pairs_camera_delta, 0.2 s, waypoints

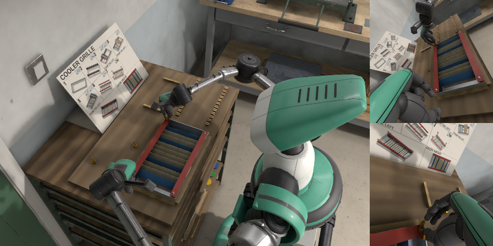R -74 -37 1360, -1 66 75, -49 -66 57, 11, tips 12 34 124, 23 60 125, 6 60 125, -10 40 66, -21 39 59. L -164 189 1000, 1 62 79, -8 78 -62, 12, tips 15 -28 124, 15 -66 126, 7 -44 74, -10 -40 66, -21 -39 60. Base. Camera 1080, 1 -66 -75

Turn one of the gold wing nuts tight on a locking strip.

R: position x=-3 y=+12 z=-4 rotation rx=+0.0 ry=+3.7 rz=+4.2 grip=+27 thumb thumb_x=+18 thumb_y=-27 thumb_z=+2 index index_x=+0 index_y=+1 index_z=+0 middle middle_x=-1 middle_y=-1 middle_z=+0 ring ring_x=+0 ring_y=+0 ring_z=-1 little little_x=+0 little_y=+0 little_z=+0 | L: position x=-1 y=+3 z=-1 rotation rx=+0.2 ry=+0.1 rz=-0.1 grip=+1 thumb thumb_x=+0 thumb_y=+0 thumb_z=+0 index index_x=+0 index_y=+0 index_z=+0 middle middle_x=+0 middle_y=+0 middle_z=+0 ring ring_x=+0 ring_y=+0 ring_z=+0 little little_x=+0 little_y=+0 little_z=+0 | base forward=+0 left=+0 turn_left=+0.0
